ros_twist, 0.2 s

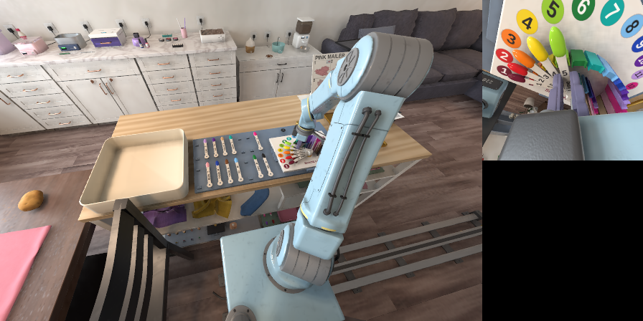R 468 -189 65, -1 0 -100, 77 -63 0, 11. Camera 14 169 608, 61 -13 -78, -20 -98 0

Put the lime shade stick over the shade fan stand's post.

twist: {linear: {x: 0.001, y: 0.000, z: 0.002}, angular: {x: 0.04, y: -0.01, z: 0.00}}
gripper: {position: 0.022}
